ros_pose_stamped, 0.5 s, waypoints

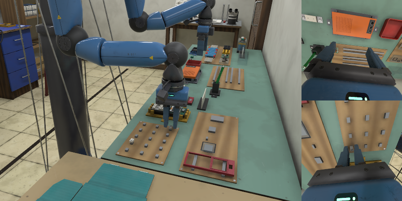R 420 -173 27, 0 0 -100, -99 -13 0, 19. L 407 383 137, 0 0 -100, 0 100 0, 94. Base. Camera 608 -871 440, -31 85 -42, 93 35 2
right_pose: {position: {x: 0.4204, y: -0.1734, z: 0.0270}, orientation: {x: 0.752, y: -0.659, z: 0.001, w: 0.001}}
right_gripper: {position: 0.0190}
left_pose: {position: {x: 0.4074, y: 0.3828, z: 0.1367}, orientation: {x: 0.000, y: -1.000, z: 0.000, w: 0.000}}
left_gripper: {position: 0.0940}
base: {forward: 0.0000, left: 0.0000, turn_left: 0.000}

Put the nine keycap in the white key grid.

right_pose: {position: {x: 0.4199, y: -0.1736, z: 0.0234}, orientation: {x: 0.751, y: -0.660, z: 0.001, w: 0.001}}
right_gripper: {position: 0.0080}
left_pose: {position: {x: 0.4072, y: 0.3828, z: 0.1367}, orientation: {x: 0.000, y: -1.000, z: 0.000, w: 0.000}}
base: {forward: -0.0001, left: 0.0000, turn_left: 0.000}
